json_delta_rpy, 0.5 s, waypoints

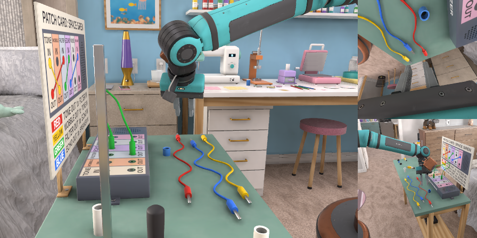R 762 77 113, -4 -55 -83, 100 -8 1, 27. Camera 725 934 300, 6 -97 -24, -100 -6 1

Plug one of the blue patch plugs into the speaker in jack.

{"arm": {"position": {"x": -28.9, "y": -21.2, "z": -57.3}, "rotation": {"roll": -12.0, "pitch": 1.6, "yaw": 17.3}}}
